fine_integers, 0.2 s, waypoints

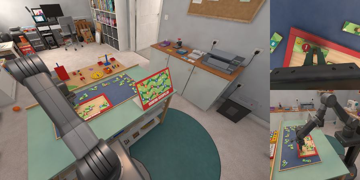R 662 34 822, 0 0 -100, 41 -91 0, 11. Base. Head -38 44. Camera -102 -50 1538, 57 -44 -69, -61 -79 0
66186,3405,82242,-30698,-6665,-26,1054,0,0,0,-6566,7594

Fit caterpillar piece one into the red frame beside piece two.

66220,3351,81253,-30720,-6730,1,34,-14,-5,2,-6539,7596
